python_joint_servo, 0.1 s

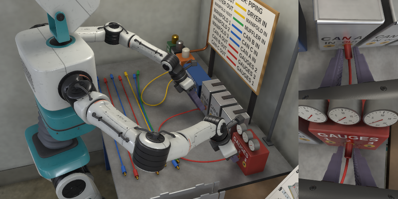R joints 106 82 -124 100 -104 42 -137, 523 -471 904, 52 2 -85, -25 -95 -17, 23. L joints 84 -5 -101 59 74 -45 64, 602 -169 905, 41 -41 -82, -23 -91 34, 23. Torso joints 390. Base. Camera -178 -1025 1815, 40 68 -61, 86 -51 0
right.servo_j([1.844, 1.425, -2.159, 1.752, -1.811, 0.736, -2.398])
right.gripper.move(0.023)
left.servo_j([1.467, -0.087, -1.764, 1.038, 1.297, -0.792, 1.114])
left.gripper.move(0.023)
torso.move(0.390)
base.move(0.000, 0.000, 0.000)

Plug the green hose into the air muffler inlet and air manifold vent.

right.servo_j([1.876, 1.472, -2.133, 1.799, -1.813, 0.796, -2.410])
left.servo_j([1.502, -0.044, -1.755, 1.130, 1.282, -0.822, 1.164])
